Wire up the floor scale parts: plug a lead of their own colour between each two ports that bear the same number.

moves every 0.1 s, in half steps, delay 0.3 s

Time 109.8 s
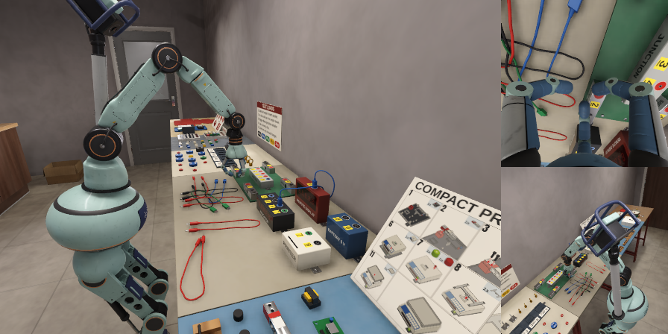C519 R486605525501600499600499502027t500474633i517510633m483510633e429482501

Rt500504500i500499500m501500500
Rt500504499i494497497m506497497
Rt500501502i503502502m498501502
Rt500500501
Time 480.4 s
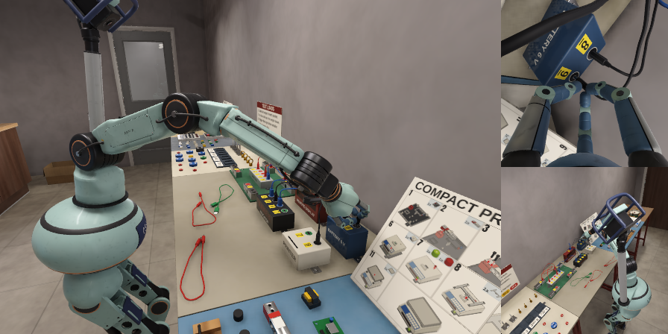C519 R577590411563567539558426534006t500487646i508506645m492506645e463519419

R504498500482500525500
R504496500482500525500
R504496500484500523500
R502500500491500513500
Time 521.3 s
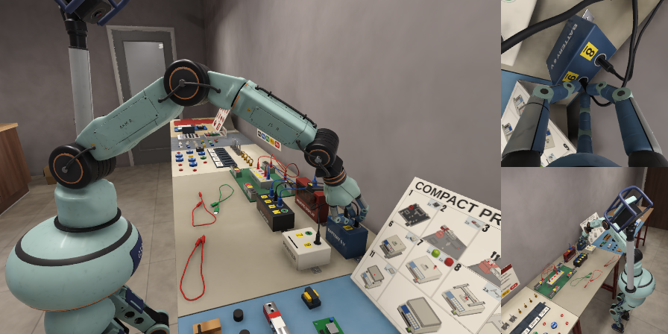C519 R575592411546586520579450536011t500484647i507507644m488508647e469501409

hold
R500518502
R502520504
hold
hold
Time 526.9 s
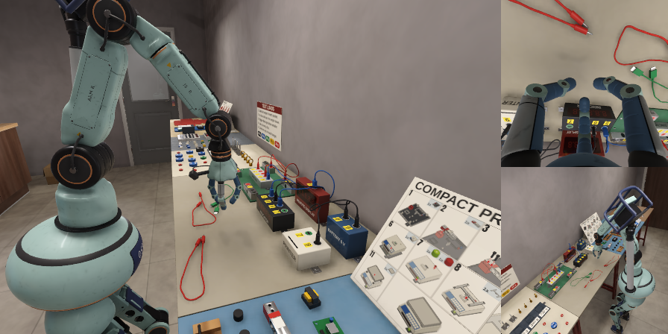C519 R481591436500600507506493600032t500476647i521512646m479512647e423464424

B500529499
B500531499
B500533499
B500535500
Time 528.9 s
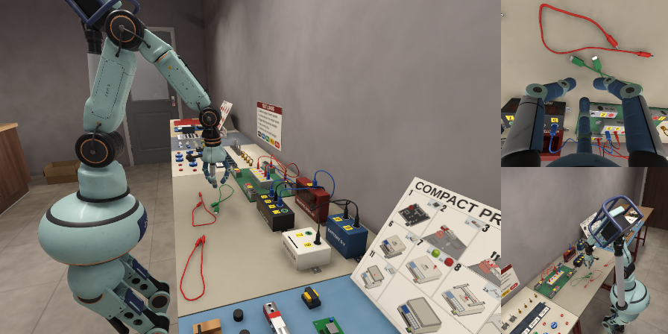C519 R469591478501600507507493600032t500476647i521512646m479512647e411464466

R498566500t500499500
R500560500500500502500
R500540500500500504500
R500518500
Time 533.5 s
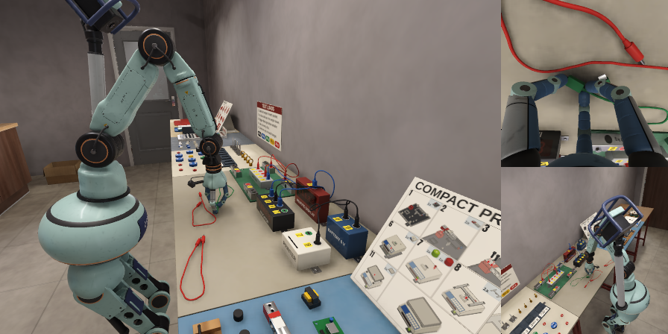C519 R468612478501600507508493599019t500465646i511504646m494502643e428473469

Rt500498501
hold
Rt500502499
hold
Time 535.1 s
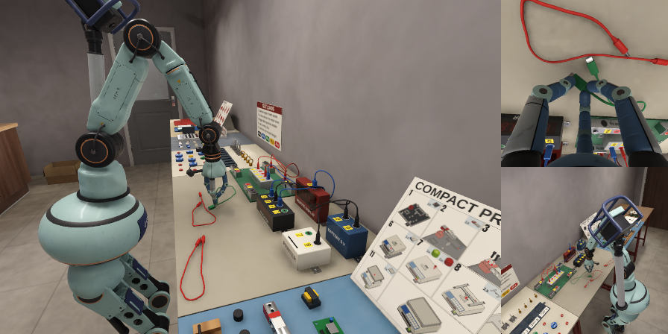C519 R468605478501600507508493599014t500477651i512508647m495506644e422469468

Rt500494496i490496495
Rt500496496i491499496m510496494
Rt500499498i491501496m510498494
Rt500503502i491501497m509499495
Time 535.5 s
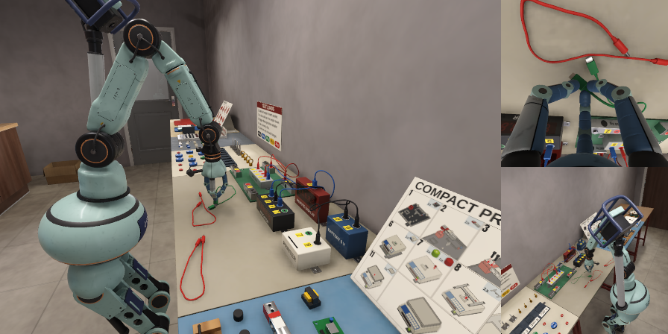C519 R468605478501600507508493599010t500480646i512505647m494503644e422469468

hold
hold
hold
R504478496500502494500t500501502
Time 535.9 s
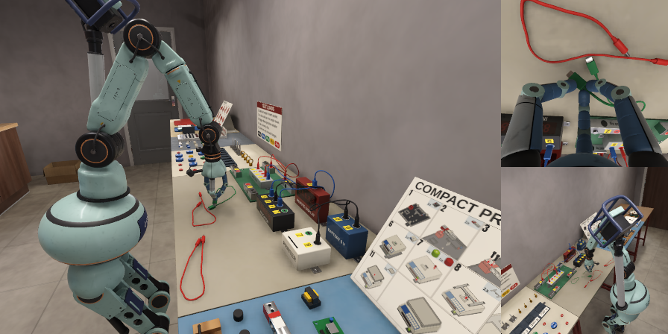C519 R468605478501600507508493599010t500479645i512505647m495503643e422469468

R513454493503504488500t500502502
R527442484507512484500t500503502
R542440473513522485500
R552448468517526489500t500503499i491498496
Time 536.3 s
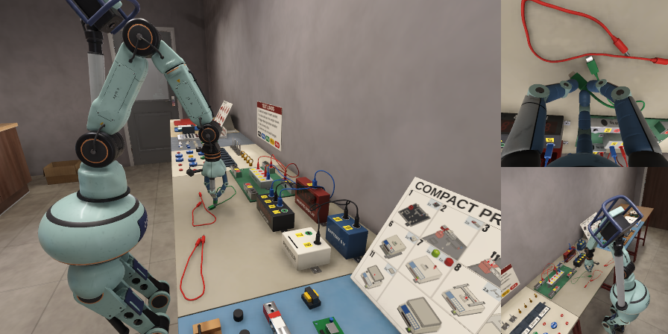C519 R469602478504600508509492599010t500481647i512506647m495503643e417466467

R554460470519528491500t500501497
R552470470521528493500
R552476468523526494500
R552482468525524492500
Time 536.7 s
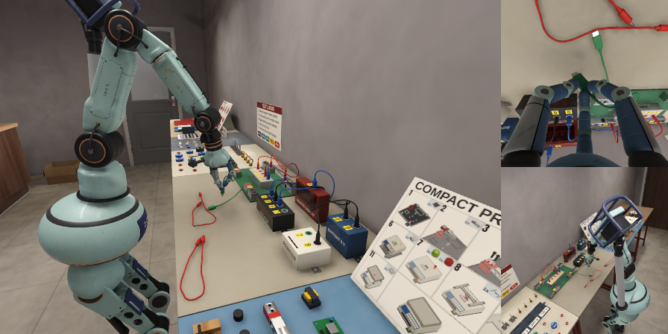C519 R480589472517597518526478594009t500482648i512507647m495503643e412464462

R552484470525524490500t500499501
R552486470525524490500t500498501
R550490471525522490500t500498501
R548494471525522488500
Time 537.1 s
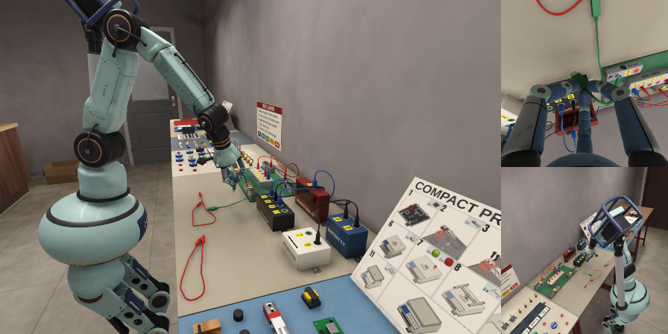C519 R491585466525592530540462584009t500482646i512507647m495503643e416465458

R550494471525522486500
R552496470525522486500t500501500
R554500470525520484500
R556504470523520482500
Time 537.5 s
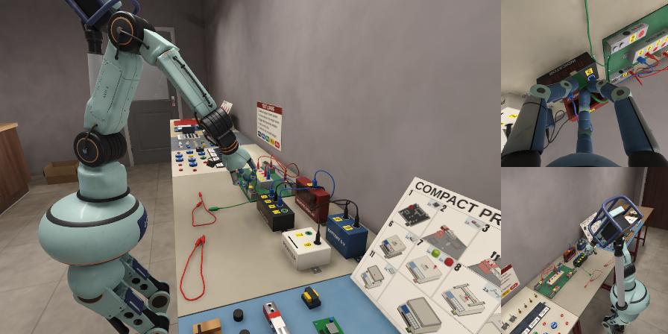C519 R503582460539582541549444567010t500480647i512507647m495503643e422469453

R558508468521522481500
R563518466519522481500
R565526465517520481500
R548534475511514489500
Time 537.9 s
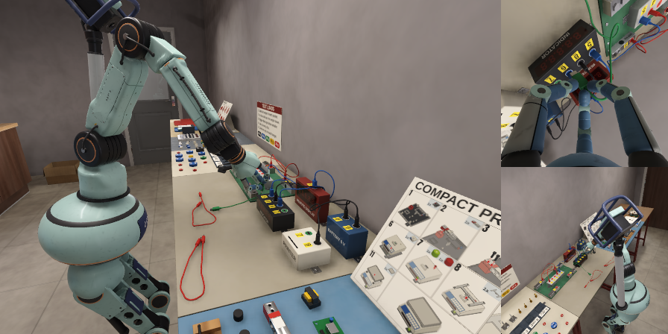C519 R516582454555568548550427547009t500481647i512507647m495503643e430475446

R525534486506506496500
R510520497
R502506500
hold
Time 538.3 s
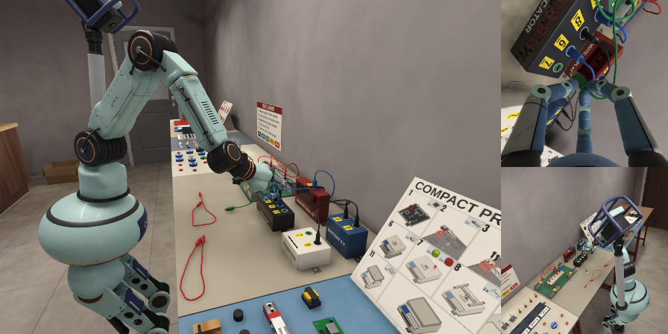C519 R529588447567557547547418532009t500481647i512507647m495502643e439483441

hold
hold
R502498498496490504500
R506498494489478507500
R509498493489472507500
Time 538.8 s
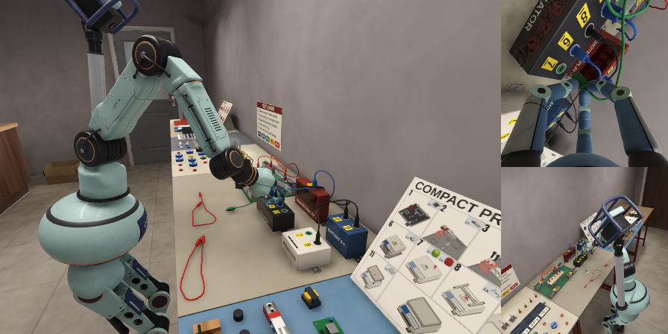C519 R529589447567557547547418532009t500481647i512507647m495502643e440484440

R506498494489472509500
R506498494489474509500
R506498496489474507500
R506498496489474507500
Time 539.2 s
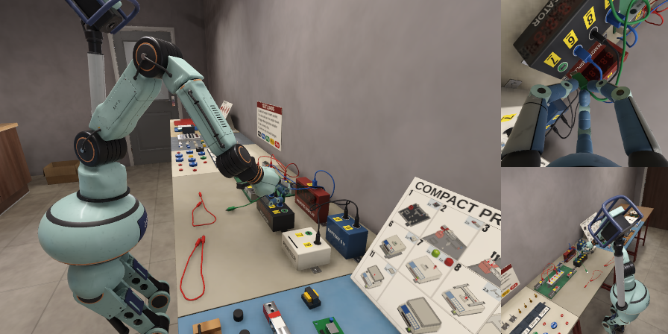C519 R530589446556563554544422545009t500481647i512507647m495502643e442486439

R506498496489476507500
R504500496494484506500
hold
hold
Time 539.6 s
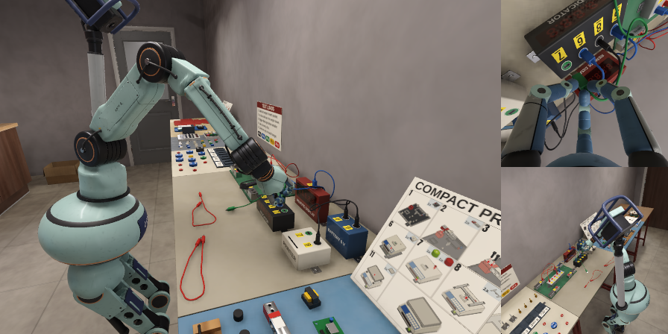C519 R531589445539572558538430561009t500481647i512507647m495502643e444489438

hold
hold
R504514502500492500500
R506528502498484500500
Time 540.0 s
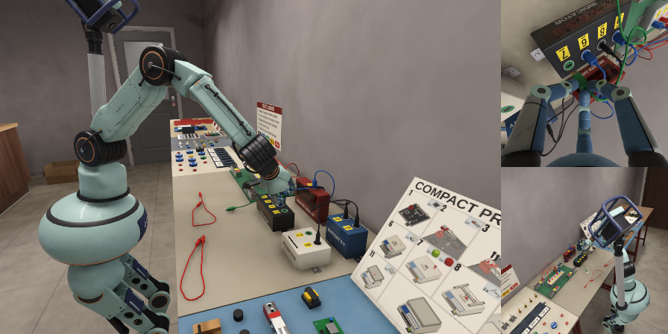C519 R531589445537573558537431563009t500481647i512507647m495502643e445490437

R506526502
R506514502500496500500
R504506502
R504506502
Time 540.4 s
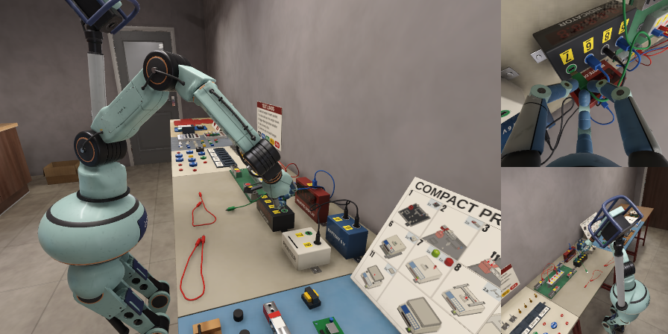C519 R532593445533573560532432566009t500481647i512507647m495502643e448494436

R504508502
R504508502
R502506500
R500506500
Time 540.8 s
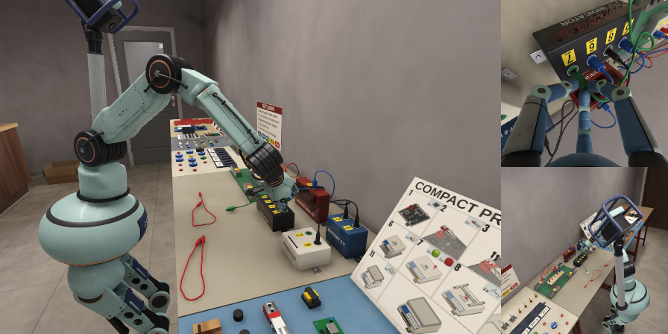C519 R532595446532573560532432566009t500481647i512507647m495502643e449496436

R498506500
hold
hold
hold
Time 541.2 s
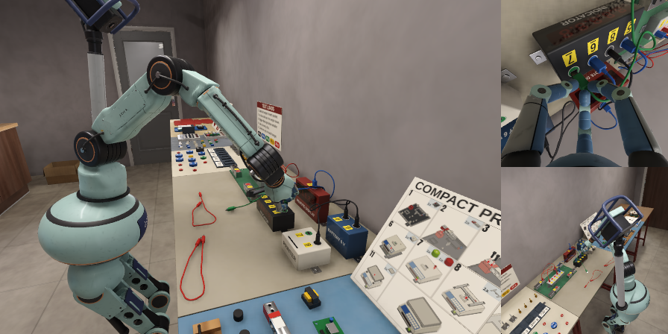C519 R532595446532573560532432566010t500481647i512508647m496504643e450496436

hold
R500502500
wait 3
R500498500
R500494500
R498496498502496502500
R494498498502492502500
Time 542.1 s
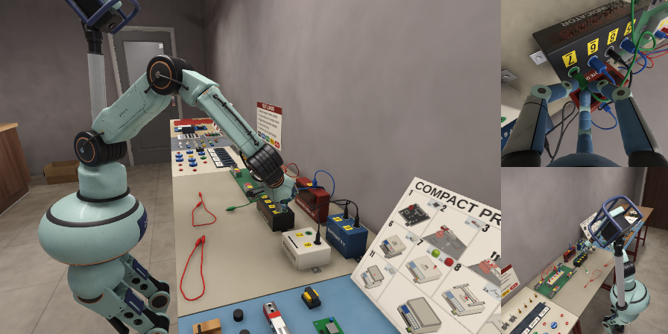C519 R532595446532573560532432566010t500481647i512508647m496503643e449496436

hold
R498502500500498500500
R500506500
R500508500
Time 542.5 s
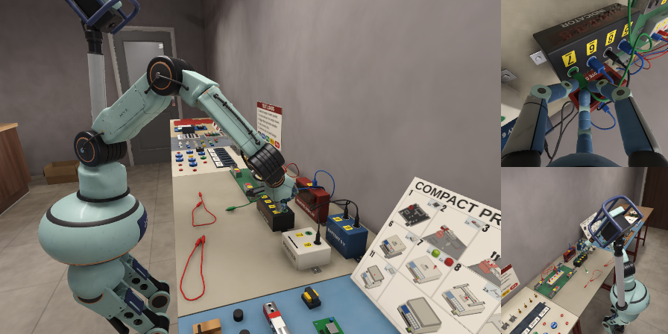C519 R532594446529573562530432566009t500481647i512507647m496503643e450497435

R500508500
hold
R500508500
hold
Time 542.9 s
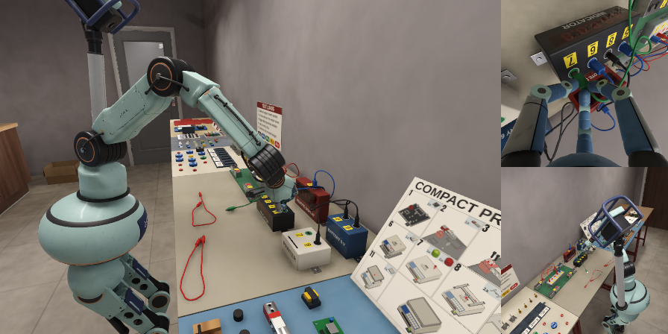C519 R532595446529573562530431566009t500481647i512508647m496503643e450497435

hold
Ri492495496
hold
hold
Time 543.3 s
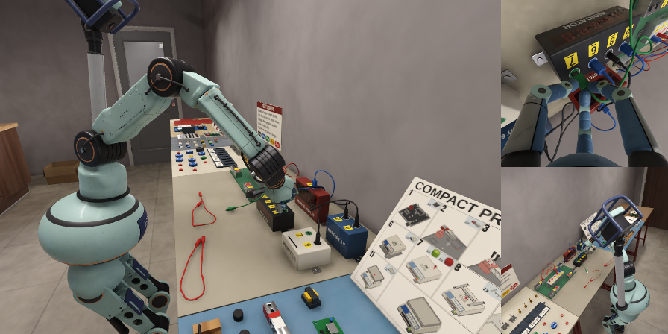C519 R532595446529573562530431566010t500481647i511509647m495504643e450497435

R500504502
R500502500
R502498500
R502496500500498500500
R504496500500486500500
R506498500500474500500
R508500501500468500500t500500499
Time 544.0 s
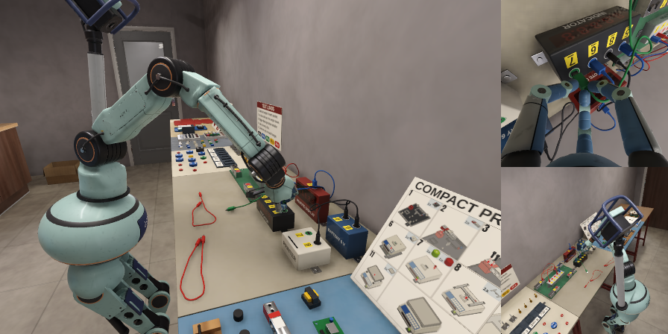C519 R532595446529573562530431566009t500481647i512507647m496502642e450497435

R506500502500470500500
R504502502500482500500i491498496
R500502500t500501499
R500504500
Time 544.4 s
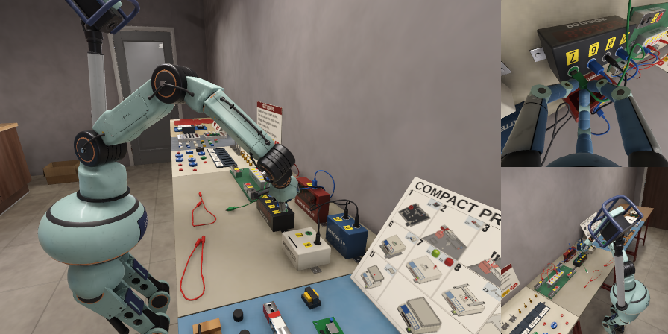C519 R533594446517573566516431571009t500481647i512507647m496502642e454505434

R500504500
R500504500
hold
hold
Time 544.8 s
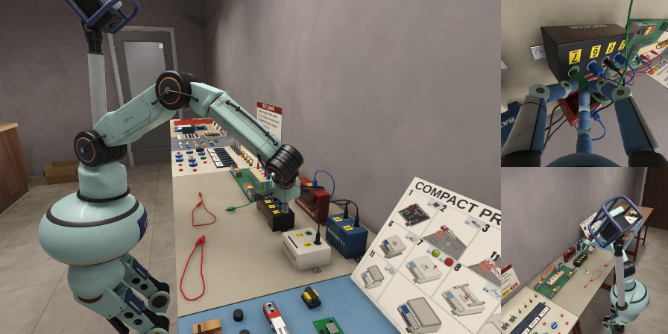C519 R533595446513573567512431572008t500481646i512507647m496502642e455506433

R500498500
R500496500
R500496504500502500500
R500498506500504500500
hold
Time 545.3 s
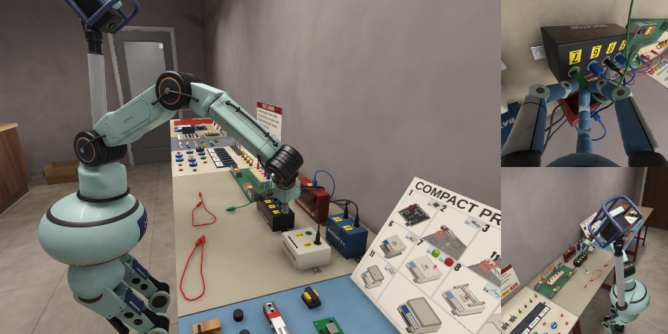C519 R533595446513573567512431572008t500482645i512507647m496502642e455506433

R500502500
R500506500
R500508500
hold
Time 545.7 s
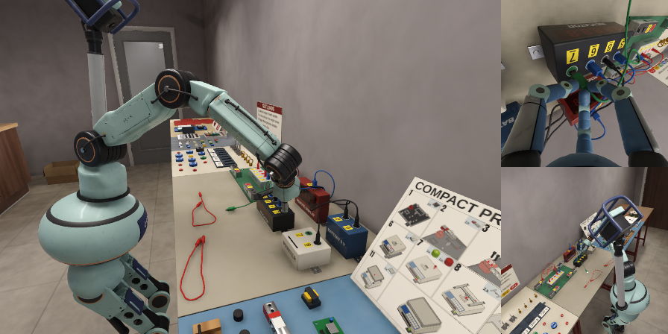C519 R533594447514573567514431572008t500482645i512507647m496502642e455505434

hold
R498500500
R498496500
R498496500500498500500
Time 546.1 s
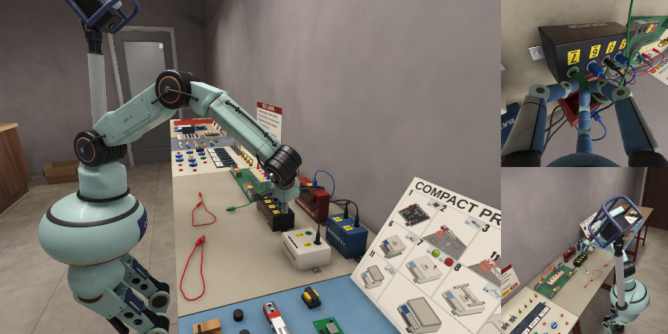C519 R533595447515573567514431571008t500482645i512507647m496502642e455505434

R498498498500496500500
R498502498
hold
R500504500
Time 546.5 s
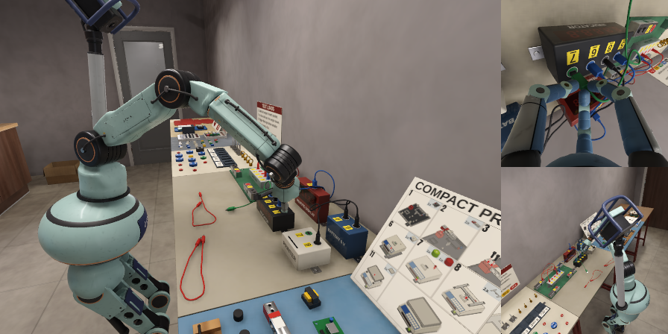C519 R532595447514573567513431572008t500482645i512507647m496502642e455505434

R500506500
hold
Rt500499501
hold
